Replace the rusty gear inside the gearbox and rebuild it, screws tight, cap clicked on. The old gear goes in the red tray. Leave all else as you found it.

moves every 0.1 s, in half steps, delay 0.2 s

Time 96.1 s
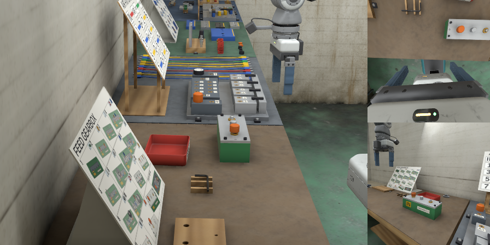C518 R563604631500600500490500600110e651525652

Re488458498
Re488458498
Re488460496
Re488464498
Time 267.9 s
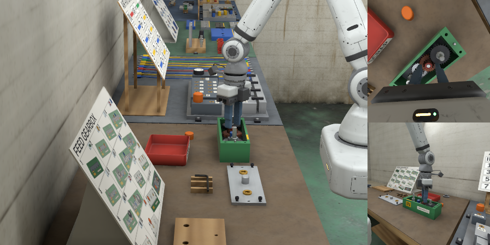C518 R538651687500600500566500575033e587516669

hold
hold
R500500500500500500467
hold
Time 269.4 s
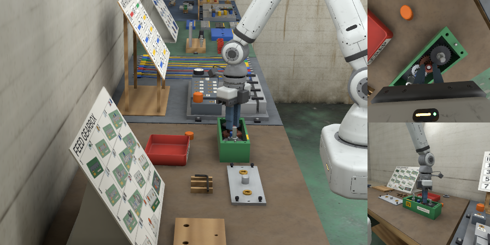C518 R538650687500600500566500575018e589515668

R508460506
R522468516
R536480528
R550496538
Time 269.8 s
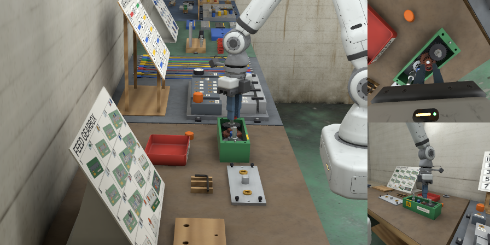C518 R539642688500600500566500575018e596512666

R558510545
R560524547
R560540547
R554554540
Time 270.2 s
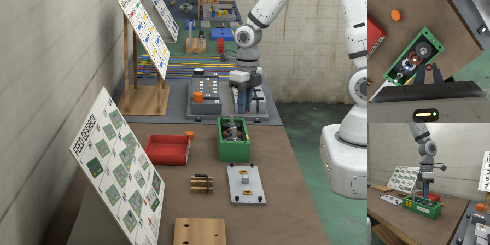C518 R550642696500600500566501575018e601511669

R544562532
R528566520
R512562510
R504552504
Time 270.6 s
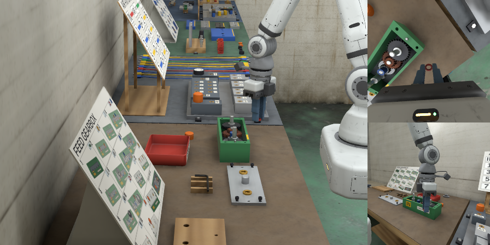C518 R561654704500600500566500575018e595515679

R502538500
R500524500
R500514500
R500506500
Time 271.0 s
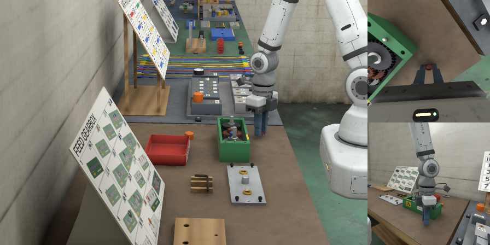C518 R562665705500600500566500575018e588520684

hold
hold
R500502500500500500511
hold
hold
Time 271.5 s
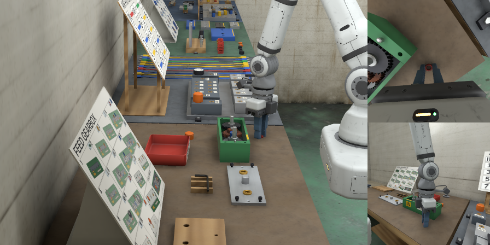C518 R562666705500600500566500575018e588520685

hold
hold
hold
hold
hold
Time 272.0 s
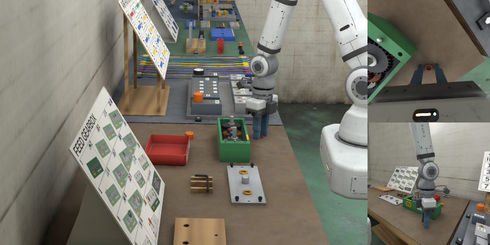C518 R562666705500600500566500575029e588520685

R500488500
R500472500500498500500
R498452498500496500500
R494436498500490500500
R482428494500480500500
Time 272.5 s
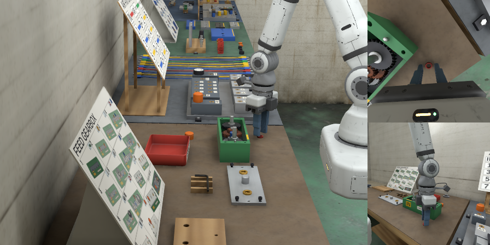C518 R562660705500600500565500576029e592517681

R472428490500472500500
R462438488500468500500
R456448486500468500500
R452464486498468500500
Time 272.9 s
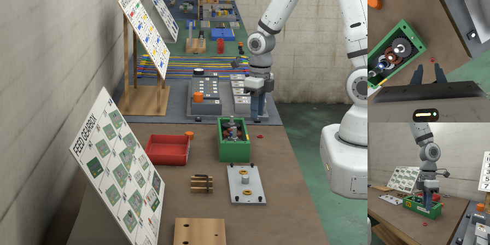C518 R556645703500600500549500587029e602512672

R452480484498466500500
R452496484500466500500
R454504486500468500500
R460510488500468500500
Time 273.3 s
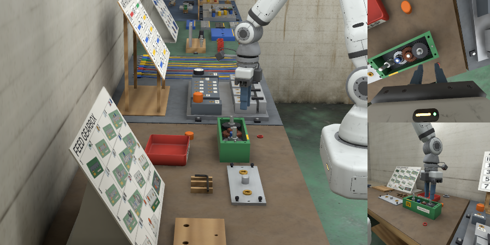C518 R545640699500600500525500597029e600512670

R468514490500468500500
R480512494500478502500
R490510496500488502500
R498506498500494500500
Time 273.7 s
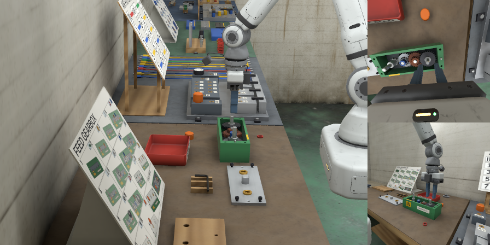C518 R538642697500600500504500600029e594514670

hold
hold
hold
hold
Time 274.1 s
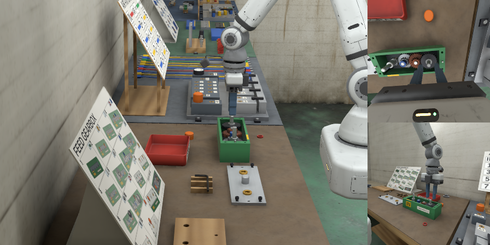C518 R538643697500600500501500600029e593514671

R500502500
R500508500
R500516500
R500522500
R500526500
R500524500
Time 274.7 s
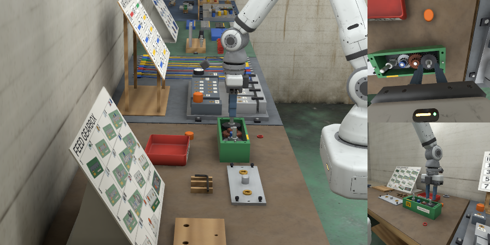C518 R538646697500600500502500600029e591515672

R500518500
R500510500
hold
hold
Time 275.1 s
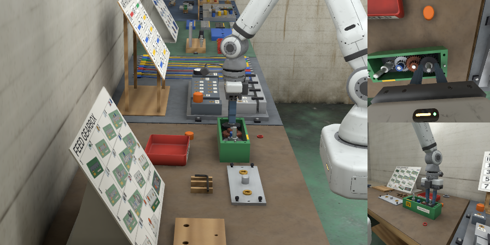C518 R538650697500600500502500600029e587517673

R502500500500500500471
hold
hold
hold
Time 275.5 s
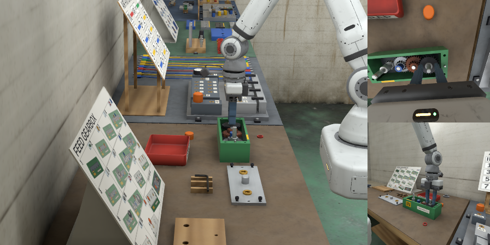C518 R538651697500600500502500600022e587517673

hold
hold
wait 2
R500494500
R500490500
